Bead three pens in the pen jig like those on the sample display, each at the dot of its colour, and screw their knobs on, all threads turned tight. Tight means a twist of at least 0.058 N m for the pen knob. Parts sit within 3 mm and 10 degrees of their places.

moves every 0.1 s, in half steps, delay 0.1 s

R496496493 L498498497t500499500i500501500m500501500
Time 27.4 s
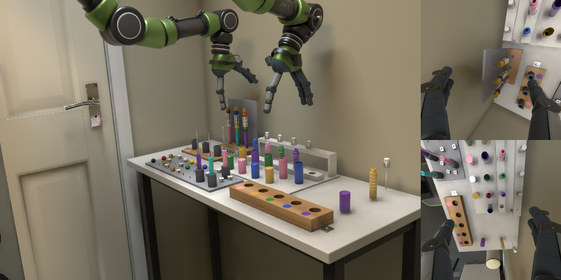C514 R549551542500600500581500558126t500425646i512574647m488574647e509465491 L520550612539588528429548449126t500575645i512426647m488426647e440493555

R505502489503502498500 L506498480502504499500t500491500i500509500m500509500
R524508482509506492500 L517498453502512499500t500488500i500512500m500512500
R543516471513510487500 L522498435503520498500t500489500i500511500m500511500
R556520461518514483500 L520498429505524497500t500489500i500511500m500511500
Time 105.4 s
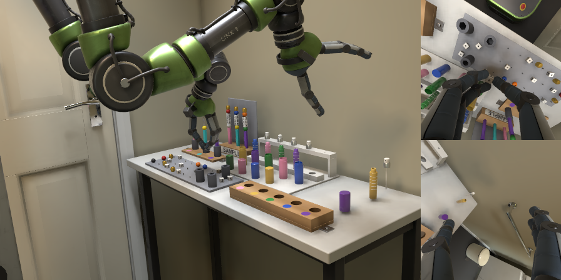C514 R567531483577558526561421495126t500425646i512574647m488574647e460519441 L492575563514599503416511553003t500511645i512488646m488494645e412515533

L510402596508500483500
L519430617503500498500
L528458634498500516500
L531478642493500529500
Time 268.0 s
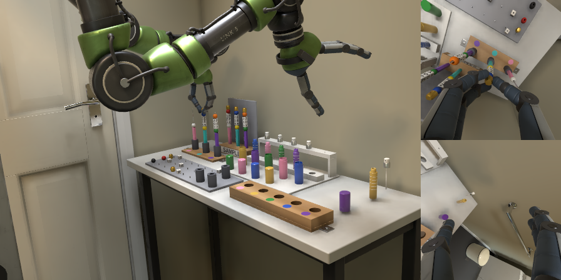C514 R567531483577558526561421495126t500425646i512574647m488574647e460519441 L489564625501600499427501569001t500510645i512488647m488495645e432498562

L500498500502642499500t500492497m500502499
L500498500502642499500
L500496500502636499500t500492497i500509496
L500496500503612498500t500493497
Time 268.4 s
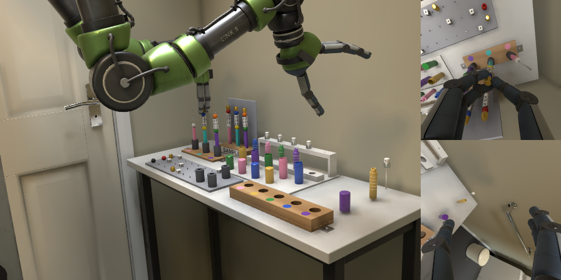C514 R567531483577558526561421495126t500425646i512574647m488574647e460519441 L489564625500600498489501599000t500509645i512488647m488498644e423505557

L500496500503584498500t500493497i500509497m500501500
L500498500502560499500t500495498i500509497m500499500
L500498500502550499500t500496499i500508498m500498501
L499498498499548498500t500496498i500509497
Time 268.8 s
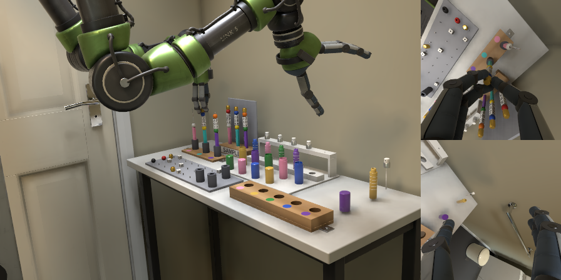C514 R567531483577558526561421495126t500425646i512574647m488574647e460519441 L490564625500600500539500592000t500508645i512487648m488499644e416509554

L499498498501544497500t500495498
L499498498501532497500
Li500510496
Lt500493497i500511495m500498500
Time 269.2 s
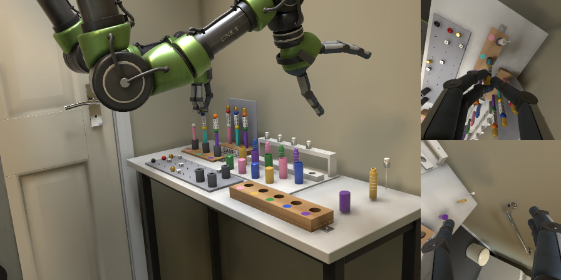C514 R567531483577558526561421495126t500425646i512574647m488574647e460519441 L490564625501600500557500582000t500508645i512487648m488499644e414510554

L498498497500502500500
hold
Lm500498501
L496498498500490500500t500497498i500506498m500499500
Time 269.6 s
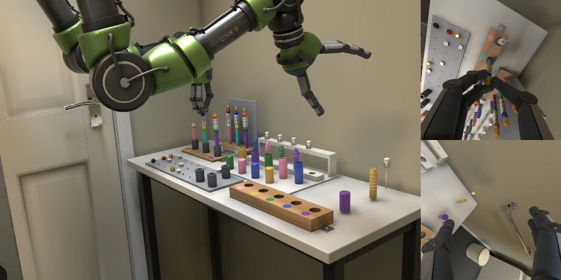C514 R567531483577558526561421495126t500425646i512574647m488574647e460519441 L490564625500600500558500582000t500508645i512487647m488499643e414510554

L494498499500472500500t500501500i500501500m500500501
L493498497498444501500t500502500i500499500m500498500
L494498499498412501500t500503500i500497500m500496500
L494498499500388500500t500503500i500496500m500495500
